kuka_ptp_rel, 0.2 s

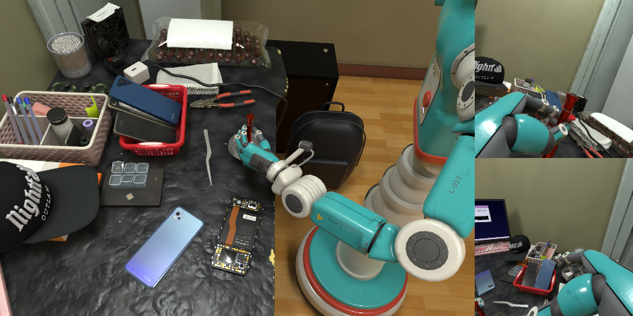R joints 84 44 -37 91 -89 71 -128, 422 -95 344, -5 79 -61, 99 10 5, 63, tips 10 -8 81, 14 69 82, 3 70 83, -8 70 80, -19 69 68. L joints 13 52 -32 100 32 17 89, 389 135 114, 38 -92 -11, -90 -34 -26, 6, tips 13 -26 81, 13 -43 84, 2 -41 84, -8 -38 80, -14 -26 40. Torso joints 299. Camera 300 585 632, 15 -59 -80, -96 -27 2

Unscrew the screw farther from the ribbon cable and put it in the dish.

L: PTP_REL {A1 -0.37, A2 1.31, A3 0.27, A4 0.26, A5 0.41, A6 0.63, A7 0.59}
L: GRIP(0.0)
